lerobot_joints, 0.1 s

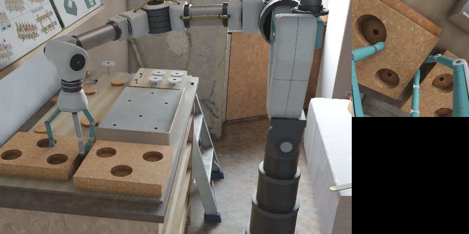R joints 87 13 -96 65 -94 80 54, 614 37 39, 5 0 -100, -100 2 -5, 75, tips 0 -68 199, 17 27 196, -15 27 195. Torso joints 385. Base. Camera 167 1117 690, 12 -90 -43, -99 -14 1
{"j1.pos": 86.5, "j2.pos": 13.1, "j3.pos": -96.5, "j4.pos": 64.9, "j5.pos": -93.6, "j6.pos": 79.7, "j7.pos": 53.7, "grip.pos": 43, "thumb_x.pos": 0.0, "thumb_y.pos": -68.0, "thumb_z.pos": 198.8, "index_x.pos": 17.2, "index_y.pos": 27.4, "index_z.pos": 196.0, "middle_x.pos": -15.1, "middle_y.pos": 27.5, "middle_z.pos": 195.1, "t1.pos": 384.9, "forward.pos": 0.0, "left.pos": 0.0, "turn_left.pos": 0.0}

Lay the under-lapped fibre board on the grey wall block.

{"j1.pos": 86.6, "j2.pos": 13.1, "j3.pos": -96.5, "j4.pos": 65.0, "j5.pos": -93.6, "j6.pos": 79.6, "j7.pos": 53.7, "grip.pos": 34, "thumb_x.pos": 0.0, "thumb_y.pos": -19.6, "thumb_z.pos": 194.1, "index_x.pos": 6.1, "index_y.pos": -6.1, "index_z.pos": 189.0, "middle_x.pos": -3.1, "middle_y.pos": -8.4, "middle_z.pos": 187.1, "t1.pos": 384.9, "forward.pos": 0.0, "left.pos": 0.1, "turn_left.pos": 0.0}
